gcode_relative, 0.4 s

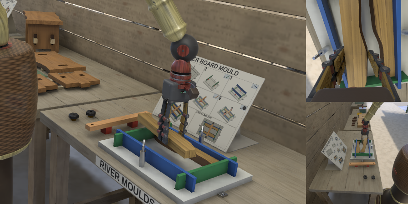R 428 -504 953, 0 1 -100, 98 -22 0, 53. Base. Camera -473 -1311 1464, 67 67 -32, 73 -67 10

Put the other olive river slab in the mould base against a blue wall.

G91 G1 X-8.8 Y-60.2 Z-4.7 A0.1 B-0.2 C7.9 S40.2
